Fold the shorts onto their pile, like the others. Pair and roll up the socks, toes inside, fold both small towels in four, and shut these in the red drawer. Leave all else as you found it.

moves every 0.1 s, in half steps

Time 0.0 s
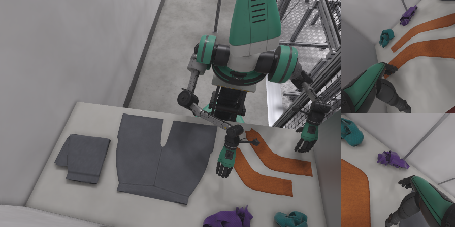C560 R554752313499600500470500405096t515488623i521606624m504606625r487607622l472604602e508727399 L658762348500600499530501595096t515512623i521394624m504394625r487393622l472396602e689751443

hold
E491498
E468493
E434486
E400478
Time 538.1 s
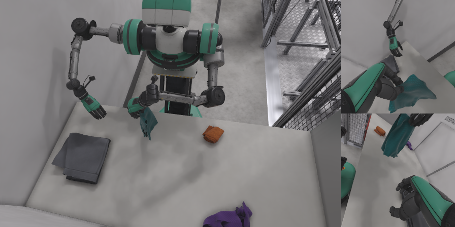C560 R375742396500600500573500432048t515516624i521578625m504578625r488579622l473581609e363667488 L446705372500600500598500480000t516465624i521451625m507450626r488453622l473451610e538699384

hold
hold
hold
hold
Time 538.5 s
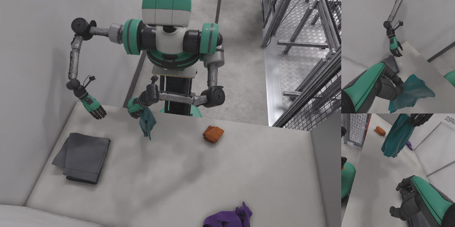C560 R375742396500600500573500432048t515516624i521578625m504578625r488579622l473581609e363667488 L446705372500600500598500480000t516465624i521451625m507450626r488453622l473451610e538699384

hold
hold
hold
hold
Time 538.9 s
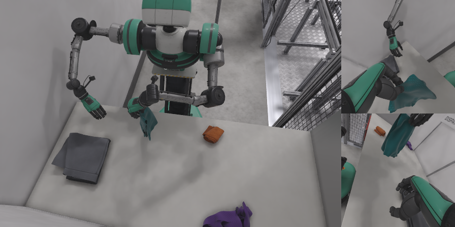C560 R375742396500600500573500432048t515516624i521578625m504578625r488579622l473581609e363667488 L446705372500600500598500480000t516465624i521451625m507450626r488453622l473451610e538699384

hold
hold
hold
L515498491500496500500
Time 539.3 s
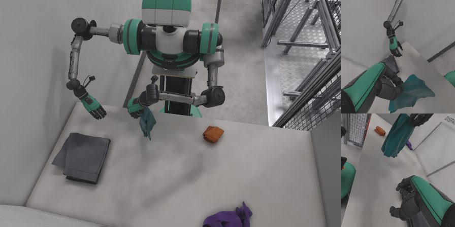C560 R375742396500600500573500432048t515516624i521578625m504578625r488579622l473581609e363667488 L446705372500600500598500480000t516465624i521451625m507450626r488453622l473451610e538699384

L531496480500490500500
L551494468500484502500
L563492459498480502500
L571494456498476502500
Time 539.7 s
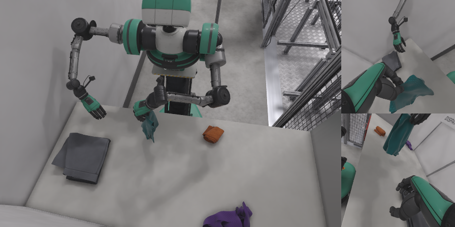C560 R375742396500600500573500432048t515516624i521578625m504578625r488579622l473581609e363667488 L455704366499600499600501491000t516465624i521451625m507450626r488453622l473451610e546700384

L572494453500476502500
L572494453500476502500
L571494456500476500500
L571496456500476500500
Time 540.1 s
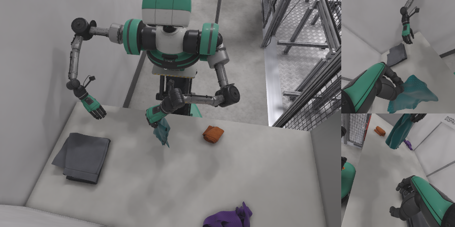C560 R375742396500600500573500432048t515516624i521578625m504578625r488579622l473581609e363667488 L469703356497600499600503508000t516465624i521451625m507450626r488453622l473451610e558701386

L571498456500476502500
L573498455498476502500
L573498457498476502500
L571498458500476500500
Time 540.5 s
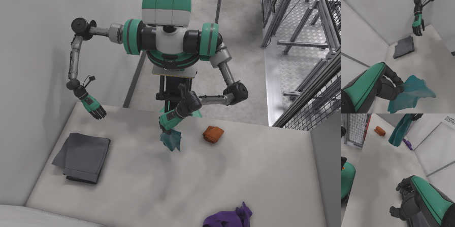C560 R375742396500600500573500432048t515516624i521578625m504578625r488579622l473581609e363667488 L484702347496600498597505525000t516465624i521451625m507450626r488453622l473451610e569702389

L571498458500476500500
L573498457498476502500
L574500459498476502500
L574498459500476502500m498514492
